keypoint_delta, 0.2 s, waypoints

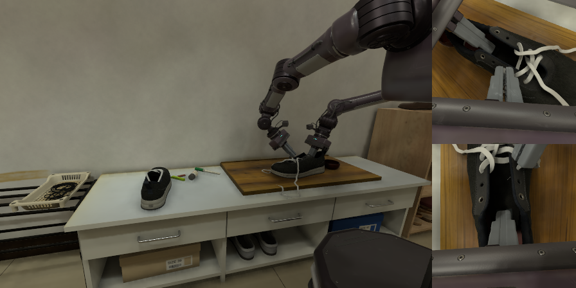R 468 325 970, -41 90 -15, -35 0 94, 0. L 387 296 975, 69 69 -21, -60 39 -69, 3. Base. Camera 808, 1 25 97, 100 -2 0

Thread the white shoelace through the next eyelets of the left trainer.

R500501501501499495497499504 L482515503521478498524468502 B500500500
